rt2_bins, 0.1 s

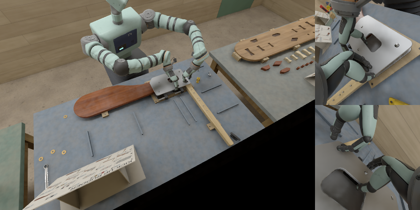R 551 73 49, 14 -4 -99, 96 -24 15, 54, tips 13 8 104, 17 75 105, 4 75 106. L 580 177 64, 4 26 -97, 17 95 26, 12, tips 13 -27 104, 18 -52 105, 3 -51 105. Base. Camera 982 -403 845, -41 31 -85, 64 77 -3

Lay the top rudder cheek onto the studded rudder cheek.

0 128 128 128 128 128 128 132 128 128 128 128 128 128 128 128 128 128 128 128 128 128 128 214 128 128 128 128 128 128 128 128 128 128 128 128
